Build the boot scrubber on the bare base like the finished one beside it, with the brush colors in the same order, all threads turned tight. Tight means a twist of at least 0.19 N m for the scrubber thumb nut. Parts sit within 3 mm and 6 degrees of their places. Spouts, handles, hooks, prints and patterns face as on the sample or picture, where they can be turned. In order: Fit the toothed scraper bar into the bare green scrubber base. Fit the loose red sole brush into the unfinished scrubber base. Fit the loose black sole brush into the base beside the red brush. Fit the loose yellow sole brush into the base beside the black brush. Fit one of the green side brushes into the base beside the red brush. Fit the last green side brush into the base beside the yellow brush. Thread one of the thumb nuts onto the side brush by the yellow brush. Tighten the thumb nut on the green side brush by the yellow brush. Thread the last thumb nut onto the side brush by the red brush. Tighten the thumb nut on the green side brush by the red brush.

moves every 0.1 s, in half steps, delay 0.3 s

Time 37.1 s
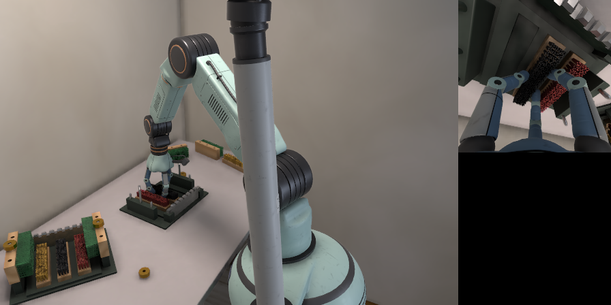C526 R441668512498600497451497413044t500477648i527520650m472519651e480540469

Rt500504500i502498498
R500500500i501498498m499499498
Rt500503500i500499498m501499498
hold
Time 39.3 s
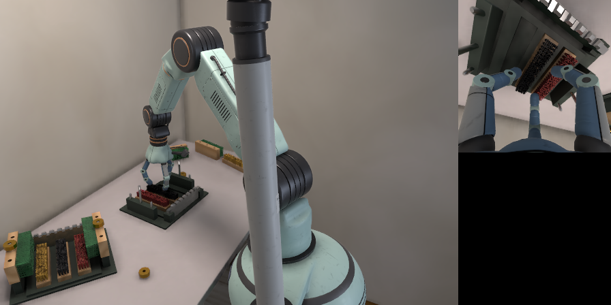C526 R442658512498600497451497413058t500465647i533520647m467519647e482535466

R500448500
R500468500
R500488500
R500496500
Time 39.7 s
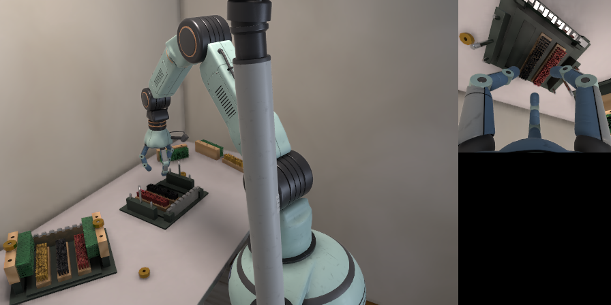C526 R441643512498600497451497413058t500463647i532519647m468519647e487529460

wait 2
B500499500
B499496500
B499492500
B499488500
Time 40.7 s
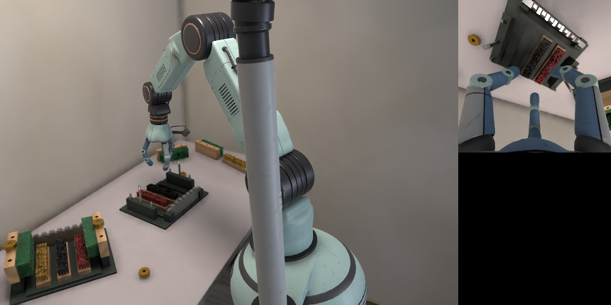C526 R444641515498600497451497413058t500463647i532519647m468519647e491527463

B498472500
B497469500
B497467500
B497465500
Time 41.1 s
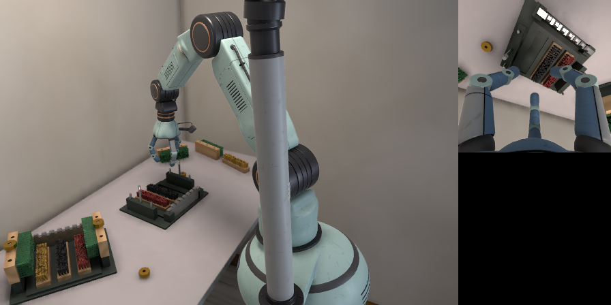C526 R448641522498600497451497413058t500463647i532519647m468519647e495527470

B497464501
B497463501
B497462500
B496462500
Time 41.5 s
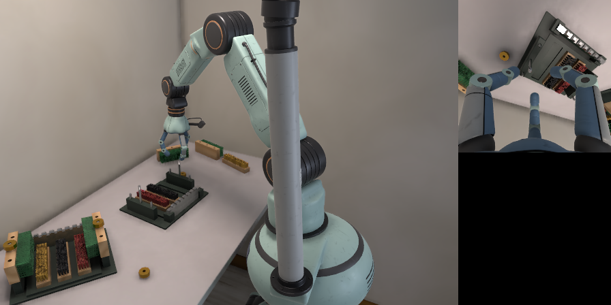C526 R455641535498600497451497413058t500463647i532519647m468519647e502527482

B496463500
B497464500
B497464500
B497465500
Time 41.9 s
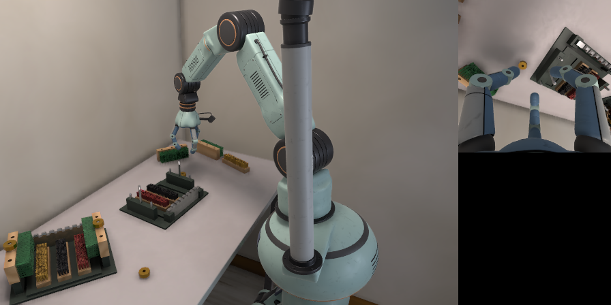C526 R464641549498600497452497413058t500463647i532519647m468519647e511527497

B497467500
B497469500
B498472500
B498475500
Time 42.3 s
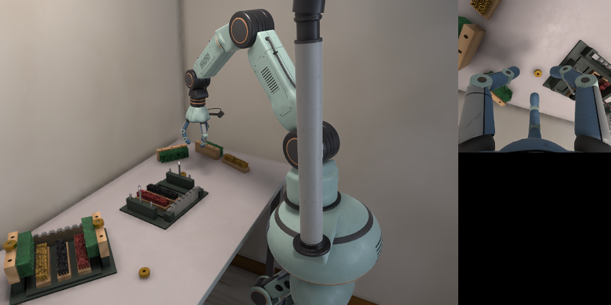C526 R472641563498600497452496413058t500463647i532519647m468519647e519527510

B498478500
B498481500
B499485500
B499489500
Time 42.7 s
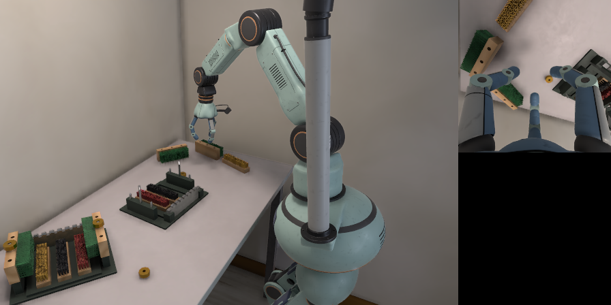C526 R478641574498600497452496413058t500463647i532519647m468519647e525527521

B499493500
hold
hold
hold
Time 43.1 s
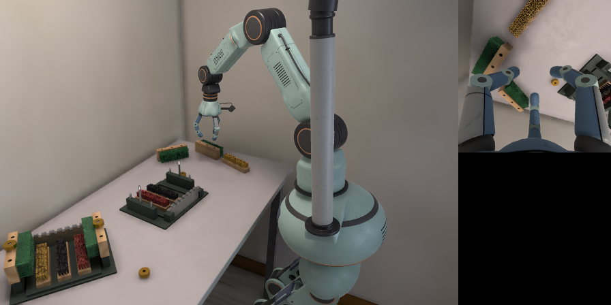C526 R482641580498600497452496413058t500463647i532519647m468519647e529527527

hold
hold
R510506501500504500500
R522512499500508500500
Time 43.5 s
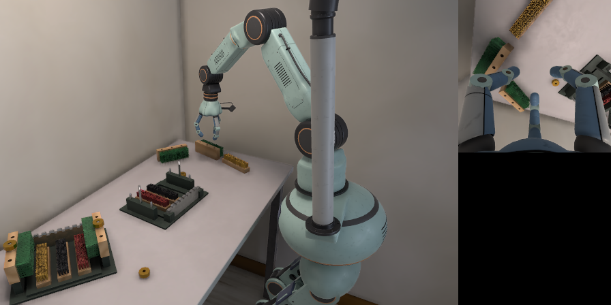C526 R482641580498600497452497413058t500463647i532519647m468519647e529527527

R541522499502512499500
R559534498503518498500
R572546497503524498500
R578554498502524499500
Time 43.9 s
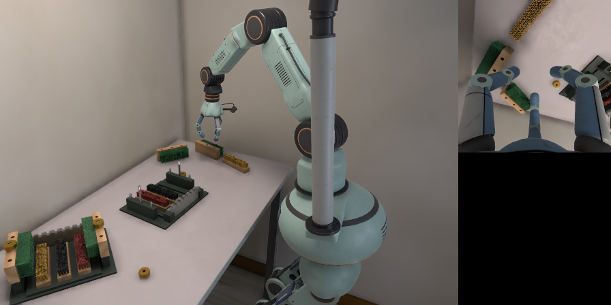C526 R485642580498600497449497414058t500463647i532519647m468519647e530527527

R572556500501522497500
R556554500501518497500
R534542499502512499500
R515526498
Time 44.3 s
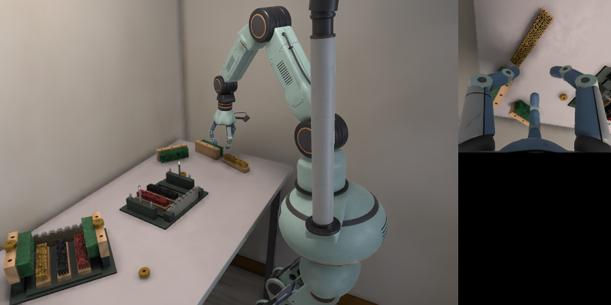C526 R501653580499600499434499424058t500463647i532519647m468519647e534526531

R503514498
R500504500
hold
hold
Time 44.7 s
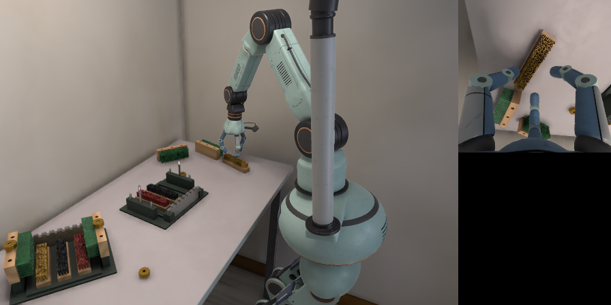C526 R508661580500600500429500430058t500463647i532519647m468519647e534528534

R500500500
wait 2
R503508501500502500500
R505520501
R505532501500502500500
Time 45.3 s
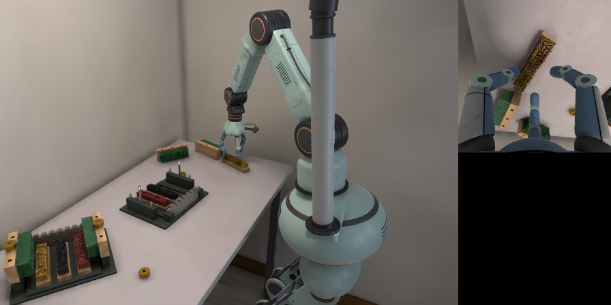C526 R508661580500600500429500429058t500463647i532519647m468519647e534528534

R504538502
R501532502
R500522500
hold
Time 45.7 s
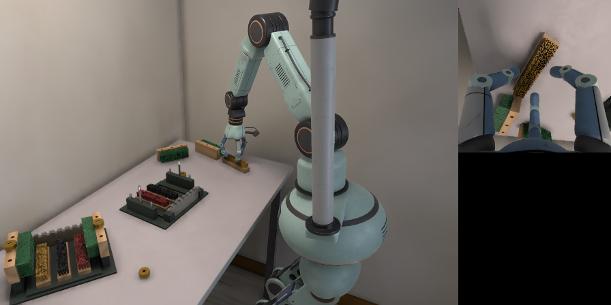C526 R509666580500600500428500430058t500463647i532519647m468519647e532531536

hold
R500500500
hold
hold
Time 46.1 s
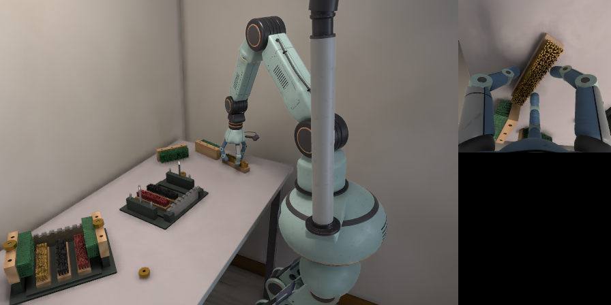C526 R509670580500600500428500430058t500463647i532519647m468519647e531534538

Rt500509502i494496502m506497502
Rt500513500
Rt500515498i494496501m507496501
Rt500517496i491495499m509495499
Rt500515497i491495499m509494499
Rt500513498i492494499m509493499
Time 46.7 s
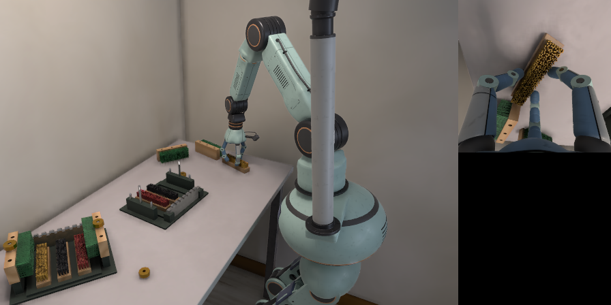C526 R509670580500600500428500430044t500473648i528516649m472516649e531534538

Rt500513498m508492498
Rt500515496
hold
hold
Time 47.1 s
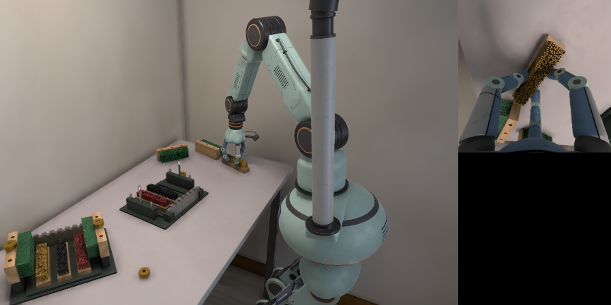C526 R509670580500600500428500430037t500480648i525517650m475517650e531533538

R499490498500502500500
R495476496500506500500
R483456482500524500500
R467440468500544500500
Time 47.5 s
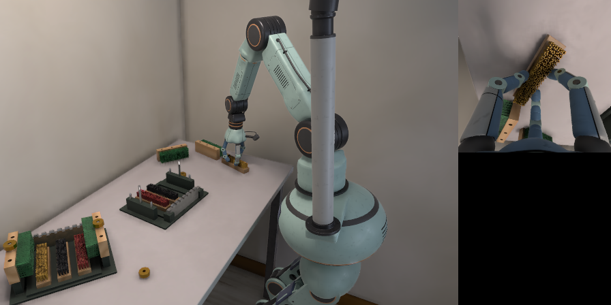C526 R509670580500600500428500431037t500481649i525518650m476517650e531533538

R454436457500560500500
R449442453498566501500
R449448453498568501500
R448450454498570501500
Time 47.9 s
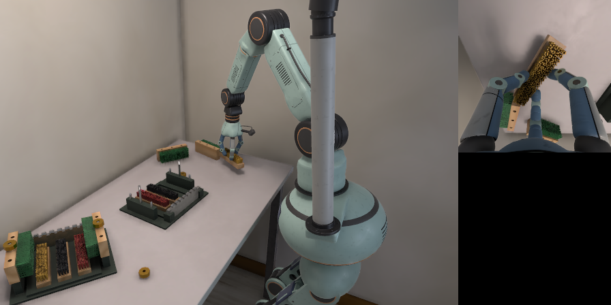C526 R504659575500600501414500450037t500481649i525518650m476518650e532528532

R448454454498570501500
R448458451498572501500
R448460451498572501500
R448462454500570500500
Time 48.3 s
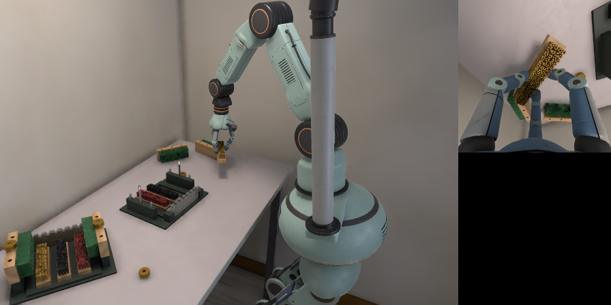C526 R493648565500600500400500499037t500481649i525518650m476518650e533522521

R448466454500570500500
R448470454498568501500
R449472453498570501500
R449474453498572501500
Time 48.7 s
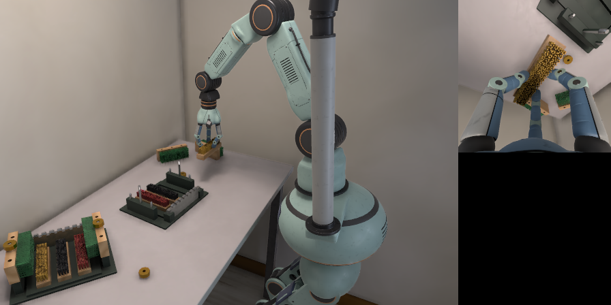C526 R480638553500600500417500556037t500481649i525518650m476518650e532518512

R449478453498570501500
R448482454498570501500
R450488455498570501500
R449494453498570501500
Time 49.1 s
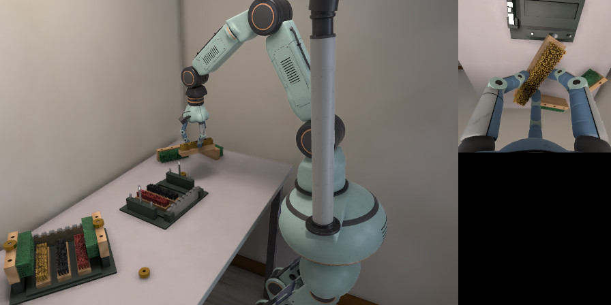C526 R469633542500600499457501590037t500481649i525518650m476518650e530518508

R448502454500570500500
R448514454500570500500
R451540457498564501500
R456564461498558501500
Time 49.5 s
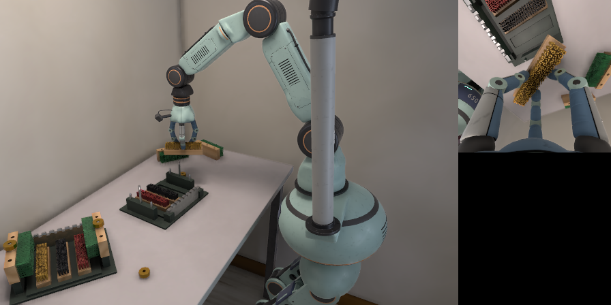C526 R459631533500600499502501600037t500481649i525518650m476518650e527519506

R471580475498538501500
R486582487501520502500
R498564497
R500538500
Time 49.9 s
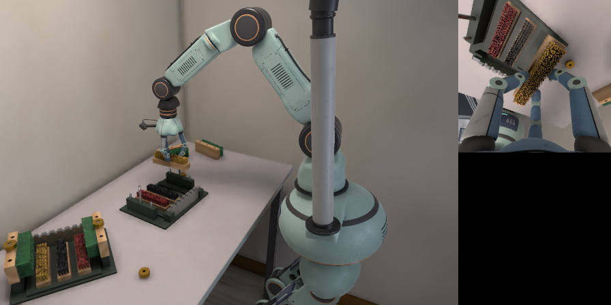C526 R449641524500600498545502589037t500481649i525518650m476518650e517525505

R500518500
hold
hold
hold
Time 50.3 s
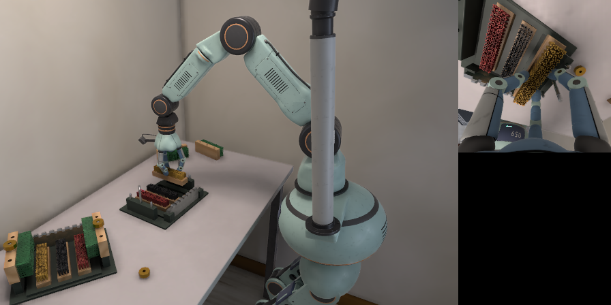C526 R448654523500600499550501587037t500481649i525518650m476518650e510531506

hold
R503512498
R505526497
R502542496498500501500
R499552498
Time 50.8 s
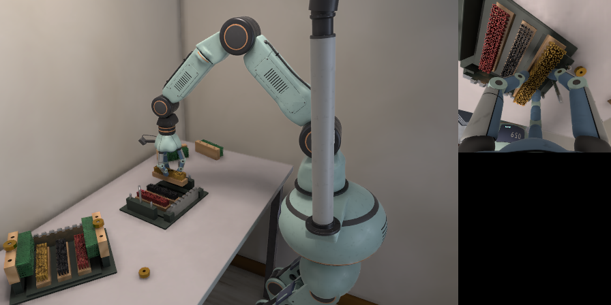C526 R448654523499600499549501587037t500481649i525518650m476518650e510532506

R500544500
R500530500
R500520500
R500516500
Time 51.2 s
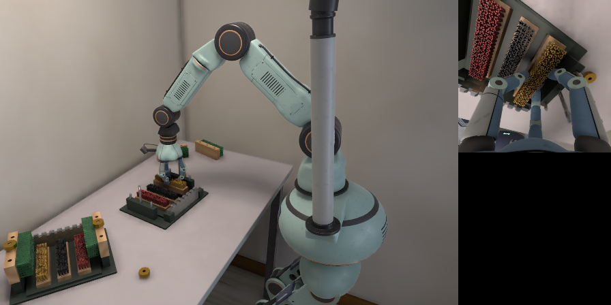C526 R449665522499600498549502587037t500481649i525518650m476518650e505537508

R500508500
hold
hold
hold
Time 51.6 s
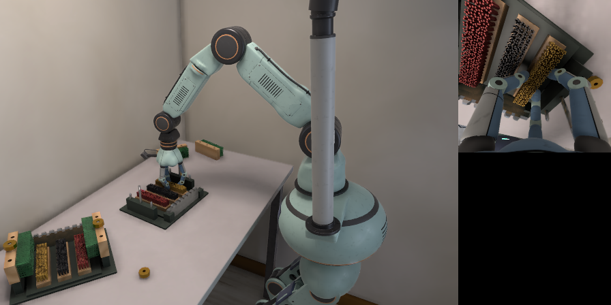C526 R449668522499600498549502587037t500481649i525518650m476518650e504539508

hold
Rt500492498i510506500m490506500
Rt500493498m491505500
Rt500492498i510506500m490506500
Rt500494499i506502499m493503499
Rt500498501i501499499m497500499
Rt500500501i498498499m500499499
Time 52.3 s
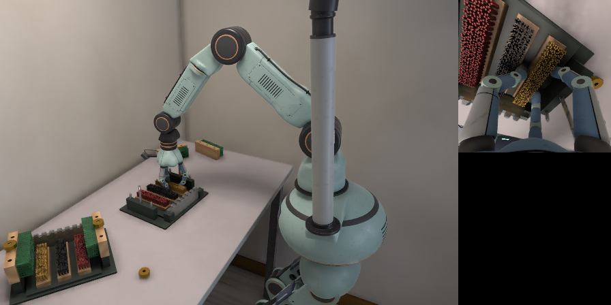C526 R449668522499600498549502587052t500475647i532522650m469522650e504539508

Rt500503503
Rt500503502m501499500
hold
Rt500501499i501499499m500499499
